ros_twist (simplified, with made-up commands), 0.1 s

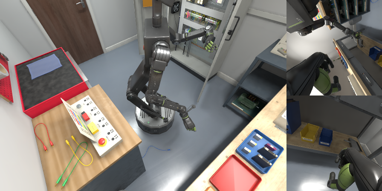R 325 -400 576, 29 8 -95, 36 -93 3, 18, tips 17 24 107, 17 70 108, 6 44 74, -10 40 66, -21 39 59. L 508 72 1026, 55 -78 -30, 82 57 0, 15, tips 17 -26 106, 17 -68 108, 6 -44 74, -10 -40 66, -22 -39 60. Base. Camera -7 -942 1724, -8 62 -78, 100 4 -7

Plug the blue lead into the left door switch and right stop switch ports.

right_twist: {linear: {x: -0.267, y: -0.048, z: -0.105}, angular: {x: -0.06, y: 0.31, z: -0.33}}
right_gripper: {position: 0.018}
right_thumb: {thumb_x: 0.000, thumb_y: 0.000, thumb_z: 0.000}
right_index: {index_x: 0.000, index_y: 0.000, index_z: 0.000}
right_middle: {middle_x: 0.000, middle_y: 0.000, middle_z: 0.000}
right_ring: {ring_x: 0.000, ring_y: 0.000, ring_z: 0.000}
right_little: {little_x: 0.000, little_y: 0.000, little_z: 0.000}
left_twist: {linear: {x: 0.000, y: 0.000, z: 0.000}, angular: {x: 0.00, y: 0.00, z: 0.00}}
left_gripper: {position: 0.015}
left_thumb: {thumb_x: 0.000, thumb_y: 0.000, thumb_z: 0.000}
left_index: {index_x: 0.000, index_y: 0.000, index_z: 0.000}
left_middle: {middle_x: 0.000, middle_y: 0.000, middle_z: 0.000}
left_ring: {ring_x: 0.000, ring_y: 0.000, ring_z: 0.000}
left_little: {little_x: 0.000, little_y: 0.000, little_z: 0.000}
cmd_vel: {linear: {x: 0.000, y: 0.000}, angular: {z: 0.00}}
